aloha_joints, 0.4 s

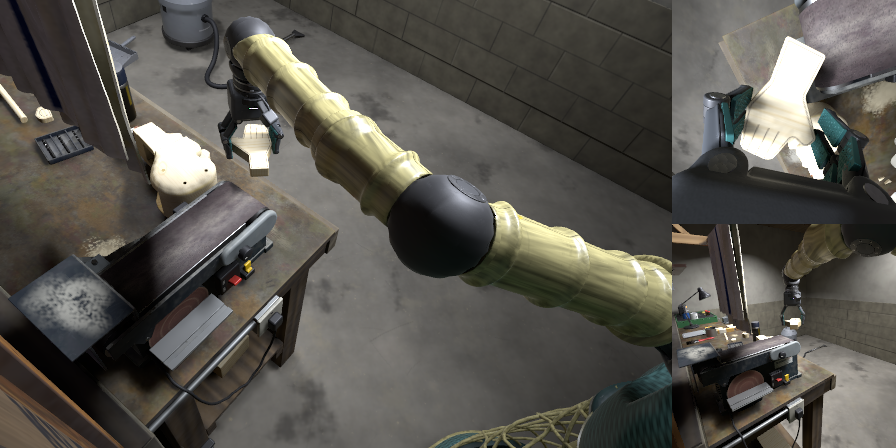R joints 113 2 -74 74 63 -82 11, 746 -711 1169, 0 0 -100, 99 15 0, 84. Torso joints 716. Camera 769 1 1839, -20 -58 -79, -98 15 14
[1.971, 0.033, -1.286, 1.283, 1.101, -1.424, 0.195, 0.75, 0.716]

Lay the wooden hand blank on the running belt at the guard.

[1.949, -0.074, -1.309, 1.258, 1.139, -1.488, 0.601, 0.67, 0.717]
